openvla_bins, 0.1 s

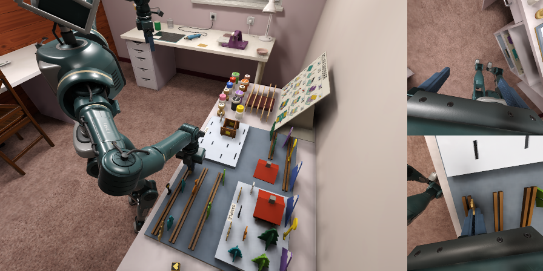R -53 138 849, -1 71 71, 96 21 -20, 3. L -282 -477 1038, 0 70 71, 41 65 -64, 110. Base. Camera 1601, 0 -71 -71

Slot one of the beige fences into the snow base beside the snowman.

129 122 123 128 128 128 0 128 128 128 128 128 128 255 128 128 128
